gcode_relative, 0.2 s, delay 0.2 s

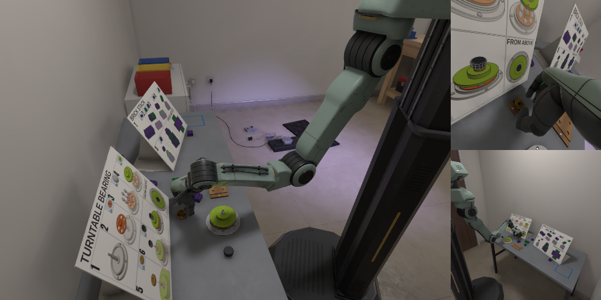R 589 274 30, 0 0 -100, 79 -61 0, 15, tips 22 32 129, 23 80 131, 8 53 90, -13 48 80. Base. Camera 268 847 716, 23 -79 -56, -96 -28 0

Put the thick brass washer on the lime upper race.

G91 G1 X0.5 Y0.9 Z-5.9 A0.0 B0.0 C0.0 S9.2
M100 (thumb) 0.0 5.5 0.4
M100 (index) 0.0 -5.2 -0.1
